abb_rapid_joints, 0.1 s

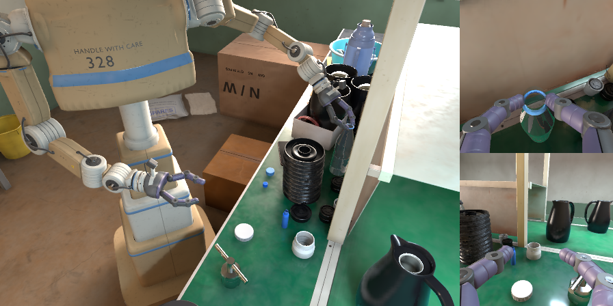R joints 8 3 -41 77 -17 8 94, 398 96 210, 55 84 -5, 84 -55 0, 55, tips 0 -36 146, 0 36 146. L joints 129 129 -140 98 -22 -14 158, 309 676 219, 73 29 -62, 37 -93 0, 23, tips 0 18 147, 0 -21 147. Torso joints 620. Camera 1020 -46 861, -72 28 -63, 38 93 -2
T_ROB_R: MoveAbsJ [7.5,3.2,-40.7,77.1,-17.1,8.2,94.1], vmax, fine, tool0;
T_ROB_R: g_MoveTo 55.4;
T_ROB_R: Set_thumb [0.0,-36.2,145.9];
T_ROB_R: Set_index [0.0,35.7,146.5];
T_ROB_L: MoveAbsJ [129.2,129.1,-139.9,98.1,-21.6,-14.1,158.1], vmax, fine, tool0;
T_ROB_L: g_MoveTo 22.8;
T_ROB_L: Set_thumb [0.0,18.2,146.8];
T_ROB_L: Set_index [0.0,-21.1,147.2];
Set_torso [619.8];

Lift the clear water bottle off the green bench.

T_ROB_R: g_MoveTo 55.9;
T_ROB_R: Set_thumb [0.0,-36.4,145.9];
T_ROB_R: Set_index [0.0,36.0,146.5];
T_ROB_L: MoveAbsJ [128.7,129.1,-139.3,98.5,-21.9,-14.2,158.4], vmax, fine, tool0;
T_ROB_L: g_MoveTo 5.6;
T_ROB_L: Set_thumb [0.0,3.1,139.8];
T_ROB_L: Set_index [0.0,3.0,136.6];
